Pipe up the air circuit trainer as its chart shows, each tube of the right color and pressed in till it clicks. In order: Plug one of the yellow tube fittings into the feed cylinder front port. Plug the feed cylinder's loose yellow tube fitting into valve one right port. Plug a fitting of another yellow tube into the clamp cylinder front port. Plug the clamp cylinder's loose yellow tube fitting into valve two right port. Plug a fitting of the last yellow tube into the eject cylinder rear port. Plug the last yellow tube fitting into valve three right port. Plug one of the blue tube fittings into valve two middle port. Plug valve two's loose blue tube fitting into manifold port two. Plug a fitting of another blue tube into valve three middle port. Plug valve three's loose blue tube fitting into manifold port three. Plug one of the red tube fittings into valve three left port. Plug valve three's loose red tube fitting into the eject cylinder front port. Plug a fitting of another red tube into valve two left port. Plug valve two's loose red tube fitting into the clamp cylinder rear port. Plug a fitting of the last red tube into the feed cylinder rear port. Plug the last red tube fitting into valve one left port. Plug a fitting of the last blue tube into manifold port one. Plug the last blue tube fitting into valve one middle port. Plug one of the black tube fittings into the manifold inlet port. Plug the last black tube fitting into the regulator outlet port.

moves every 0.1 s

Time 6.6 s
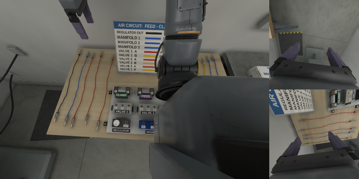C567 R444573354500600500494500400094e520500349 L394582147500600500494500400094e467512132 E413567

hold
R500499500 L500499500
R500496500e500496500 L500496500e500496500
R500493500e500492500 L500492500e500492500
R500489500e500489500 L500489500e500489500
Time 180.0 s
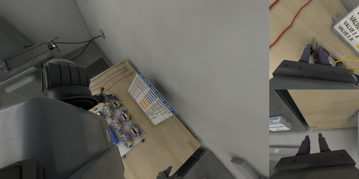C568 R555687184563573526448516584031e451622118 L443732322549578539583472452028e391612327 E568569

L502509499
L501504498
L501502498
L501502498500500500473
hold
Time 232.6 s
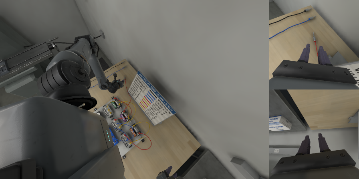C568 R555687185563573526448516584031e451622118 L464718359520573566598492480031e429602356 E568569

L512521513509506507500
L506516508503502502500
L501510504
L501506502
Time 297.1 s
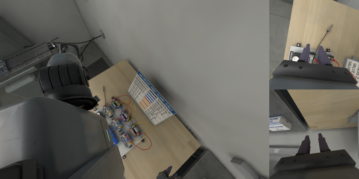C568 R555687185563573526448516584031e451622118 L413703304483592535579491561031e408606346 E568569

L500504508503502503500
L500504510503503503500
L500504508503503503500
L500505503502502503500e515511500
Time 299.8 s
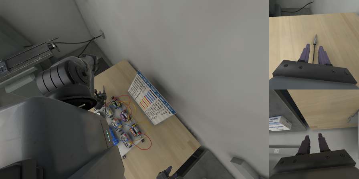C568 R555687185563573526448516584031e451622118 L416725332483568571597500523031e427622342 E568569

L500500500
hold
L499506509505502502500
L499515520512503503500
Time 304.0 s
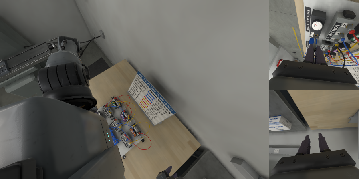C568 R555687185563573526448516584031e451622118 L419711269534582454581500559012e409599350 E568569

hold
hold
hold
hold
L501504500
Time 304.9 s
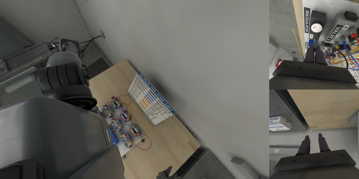C568 R555687185563573526448516584031e451622118 L420715268534582454580500559012e409602349 E568569

L500507500
L501505500
hold
hold
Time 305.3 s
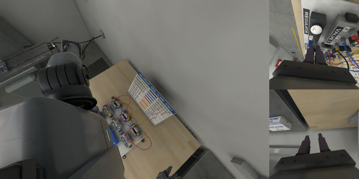C568 R555687185563573526448516584031e451622118 L420717268534582454580500559012e410604349 E568569

L500510500
L500520500
L500524499
L500526500
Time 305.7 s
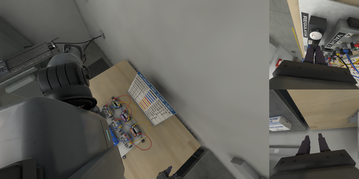C568 R555688185563573526448516584031e451622118 L420723268535581453580500560012e411608346 E568569

L501523500
L500516500
L500516500
hold
L500516500
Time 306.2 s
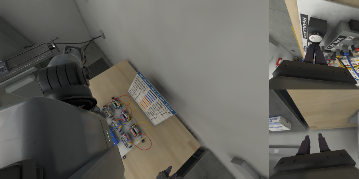C568 R555688185563573526448516584031e451622118 L420724268536580452580500560013e411609345 E568569

hold
L500515500
L500507500502500501500
L500500500501500500500
L500498500500500500500
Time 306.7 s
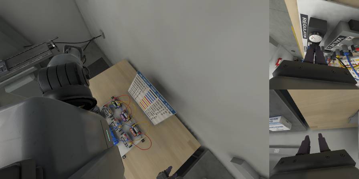C568 R555687184563573526448516584031e451622118 L420724268536580452580500560013e410609345 E568569

hold
hold
hold
L500498500499500500519
hold
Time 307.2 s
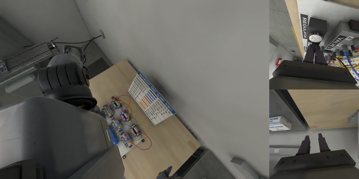C568 R555687185563573526448516584031e451622118 L420724268536580452580500560013e410609345 E568569

hold
hold
hold
hold
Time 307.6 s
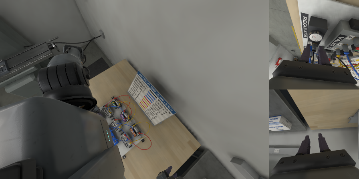C568 R555687185563573526448516584031e451622118 L420723268536580452580500560032e410609346 E568569

L498500502
L492496510
L485492520
L481494525
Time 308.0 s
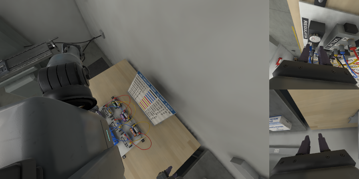C568 R555687185563573526448516584031e451622118 L416721273536580452580500560032e410605347 E568569

L481498524
L482500523
L483500522
L490500514
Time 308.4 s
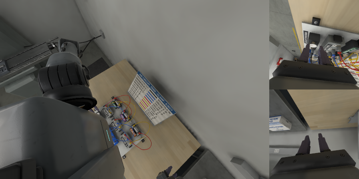C568 R555687185563573526448516584031e451622118 L409721282536579451580500560032e408601349 E568569

L497500504
L500501500
hold
L499498501
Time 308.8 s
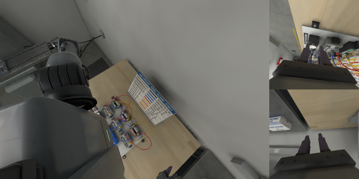C568 R555687185563573526448516584031e451622118 L408721284536580451580500560032e408601349 E568569

L494487508
L487475517
L484470522
L486469519
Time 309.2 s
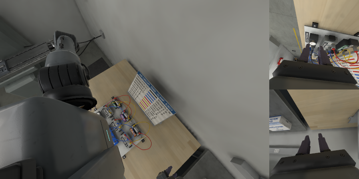C568 R555687185563573526448516584031e451622118 L403712291536580452580500560032e407592353 E568569

L492465510
L498464506499501499500
L505476514494506496500
L511490527488512494500
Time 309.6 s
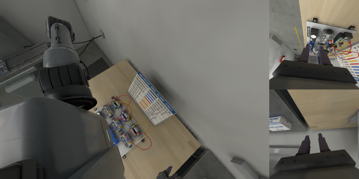C568 R555687185563573526448516584031e451622118 L401699294536578450581501559032e408579357 E568569

L515495541484515493500
L516494549483516494500
L516492554485514496500
L516491555489511498500
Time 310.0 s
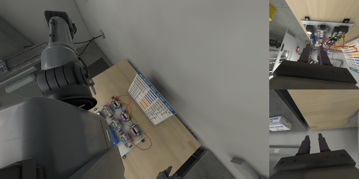C568 R555687185563573526448516584031e451622118 L408695316527559424593504537032e412575359 E568569

L517489555493508499500
L518488555497506500500
L518487555501503499500
L518486553504501499500
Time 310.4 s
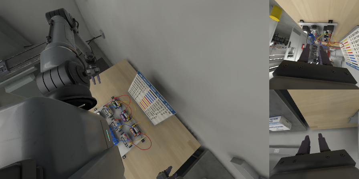C568 R555687185563573526448516584031e451622118 L417690341521555419596504528032e415574361 E568569

L516487546505500499500
L514489537505500498500
L505493525503500499500
L498495516501500500500
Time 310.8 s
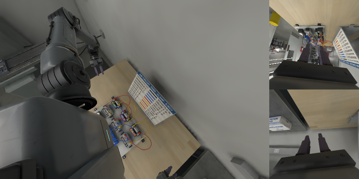C568 R555687185563573526448516584031e451622118 L422685357523560423596500528032e417575361 E568569

L496497510
L497498506
L498499502
hold
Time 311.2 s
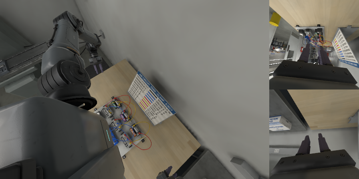C568 R555687185563573526448516584031e451622118 L421684361523560423596500528032e419579361 E568569

hold
hold
hold
hold
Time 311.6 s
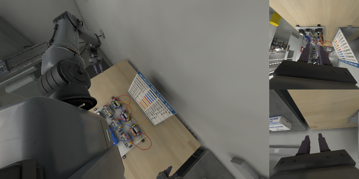C568 R555687185563573526448516584031e451622118 L421684361523560423596500528032e419579361 E568569

hold
hold
hold
hold
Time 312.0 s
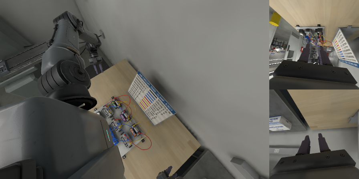C568 R555687185563573526448516584031e451622118 L421684361523560423596500528032e419579361 E568569

done
